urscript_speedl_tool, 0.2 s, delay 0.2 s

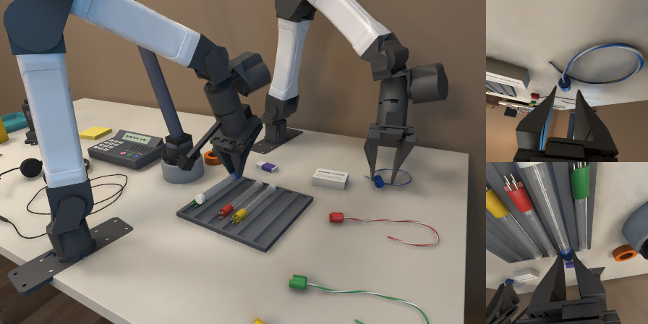R -36 337 641, 21 92 32, -82 -1 57, 17. L 275 362 634, -21 79 -57, 95 4 -30, 36. Camera 387, -3 44 90, 100 6 0

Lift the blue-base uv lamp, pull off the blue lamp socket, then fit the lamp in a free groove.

speedl(in_tool([0.012, 0.005, 0.059, 0.00, -0.15, -0.01]), a=5) # right
rq_move(213) # right
speedl(in_tool([-0.020, -0.013, -0.065, 0.07, 0.06, -0.06]), a=5) # left
rq_move(114) # left
